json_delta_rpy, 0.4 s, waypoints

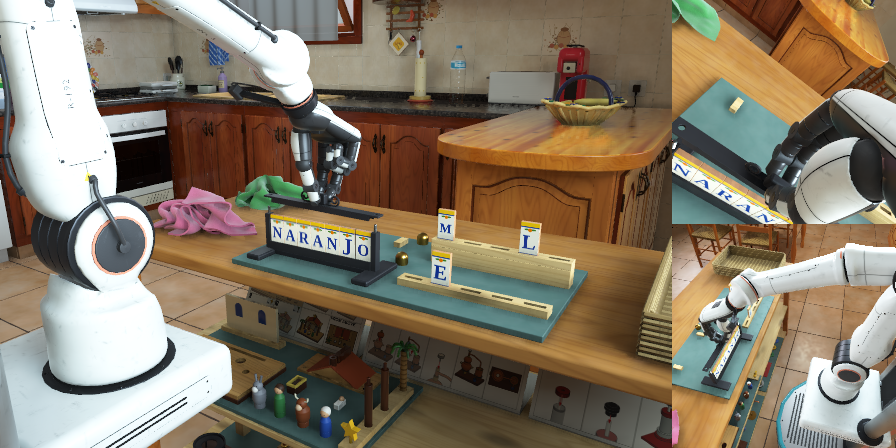R 549 -6 157, 2 0 -100, 100 0 2, 7, tips 21 52 176, 33 80 178, 9 80 178, -14 60 80, -31 60 72. Camera -351 -650 425, 79 54 -29, 56 -83 -1

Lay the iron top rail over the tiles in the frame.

{"arm": {"position": {"x": -3.8, "y": -0.8, "z": -9.6}, "rotation": {"roll": 0.0, "pitch": 0.9, "yaw": 0.1}, "grip": 0.00, "thumb": {"thumb_x": 1.9, "thumb_y": 19.5, "thumb_z": -6.8}, "index": {"index_x": -1.7, "index_y": -9.0, "index_z": -3.4}, "middle": {"middle_x": -0.7, "middle_y": -9.7, "middle_z": -4.8}, "ring": {"ring_x": -0.3, "ring_y": 0.4, "ring_z": -0.1}, "little": {"little_x": 0.6, "little_y": -0.1, "little_z": -0.2}}}
